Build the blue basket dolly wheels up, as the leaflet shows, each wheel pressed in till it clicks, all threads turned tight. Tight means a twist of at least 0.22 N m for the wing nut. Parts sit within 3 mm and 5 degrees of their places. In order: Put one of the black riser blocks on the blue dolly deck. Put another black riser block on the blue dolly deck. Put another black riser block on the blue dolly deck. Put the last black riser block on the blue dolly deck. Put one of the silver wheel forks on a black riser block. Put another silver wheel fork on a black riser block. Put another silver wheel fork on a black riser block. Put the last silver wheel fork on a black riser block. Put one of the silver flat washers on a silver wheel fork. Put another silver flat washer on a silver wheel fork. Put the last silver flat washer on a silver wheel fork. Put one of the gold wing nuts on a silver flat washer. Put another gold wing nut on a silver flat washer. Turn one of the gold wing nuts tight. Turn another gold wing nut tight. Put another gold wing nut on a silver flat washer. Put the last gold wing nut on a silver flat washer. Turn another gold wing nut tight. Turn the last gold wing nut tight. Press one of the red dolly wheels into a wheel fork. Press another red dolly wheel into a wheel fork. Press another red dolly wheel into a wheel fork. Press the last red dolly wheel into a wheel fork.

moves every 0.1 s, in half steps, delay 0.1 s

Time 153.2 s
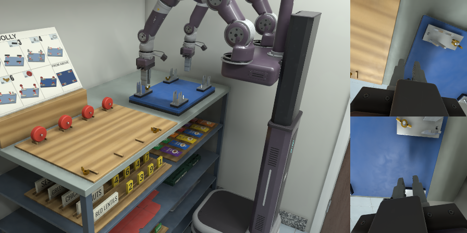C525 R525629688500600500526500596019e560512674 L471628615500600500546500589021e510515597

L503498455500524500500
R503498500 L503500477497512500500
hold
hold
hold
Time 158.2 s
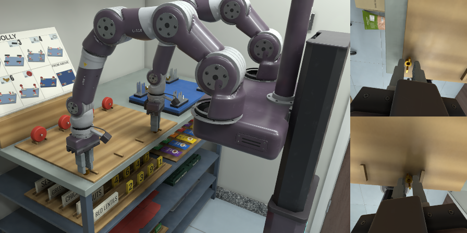C525 R488654549500600500524500597019e514532539 L435653470500600500556500583021e465534458

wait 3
L501496501
R503498500
L501498501
hold
hold
R501498501500500500481 L501498499500500500479
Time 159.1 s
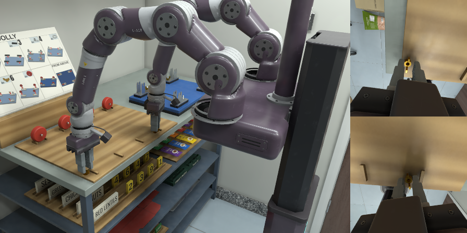C525 R488654549500600500524500597019e514532539 L435653470500600500556500583021e466534458

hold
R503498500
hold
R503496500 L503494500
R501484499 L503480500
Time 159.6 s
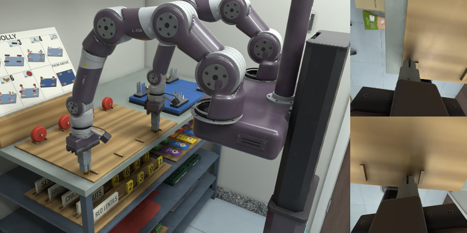C525 R488654549500600500524500597003e514532539 L435653470500600500556500583003e466534458

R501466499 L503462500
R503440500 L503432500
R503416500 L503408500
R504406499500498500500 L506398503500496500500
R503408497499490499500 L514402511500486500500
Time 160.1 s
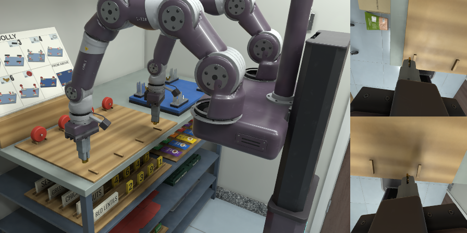C525 R488639549500600501524499597003e520517537 L435636470499600500555500583003e471518456

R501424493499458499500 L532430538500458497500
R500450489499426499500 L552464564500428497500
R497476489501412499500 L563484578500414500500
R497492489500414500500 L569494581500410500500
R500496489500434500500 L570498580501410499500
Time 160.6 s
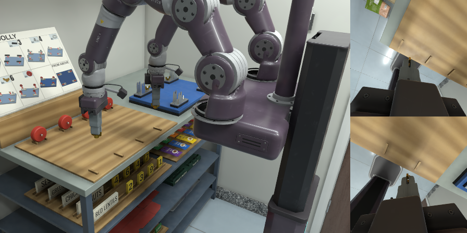C525 R487625546500600500461500592003e524509533 L448623487499600499494501600003e483509465

R500498492500458500500 L566498575503414500500
R501498496500480500500 L552500558503432500500
L535500538501454499500
L518500519501476499500
hold
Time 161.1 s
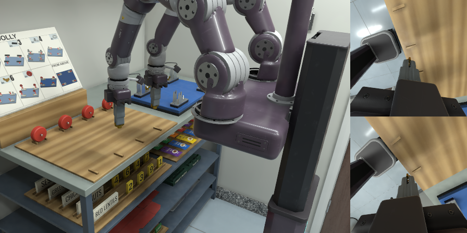C525 R487624545500600500443500582003e524509533 L460623501500600499443500582003e489509473

hold
hold
hold
hold
B500498500
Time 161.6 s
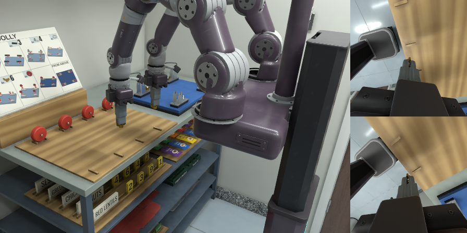C525 R487624545500600500443500582003e524509533 L460623501500600500443500582003e489509473

B501493500
B502485500
B502477500
B502470500
B503463500
